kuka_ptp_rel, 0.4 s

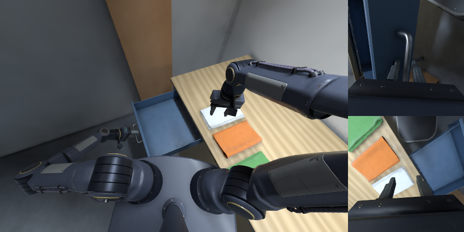R joints -61 14 -48 116 -11 60 19, 354 -158 1061, 0 0 -100, 0 100 0, 50. L joints 95 88 52 97 -49 36 -6, 361 297 690, 36 -68 -64, -30 56 -77, 28. Torso joints 558. Base. Head 6 60. Camera 38 8 1555, 49 5 -87, 10 -100 0

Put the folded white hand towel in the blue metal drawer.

R: PTP_REL {A1 6.62, A2 2.17, A3 0.81, A4 -1.98, A5 2.93, A6 -1.69, A7 -10.31}
R: GRIP(46.4)
L: PTP_REL {A1 1.88, A2 -6.89, A3 1.65, A4 4.63, A5 2.00, A6 1.27, A7 2.20}
L: GRIP(45.8)
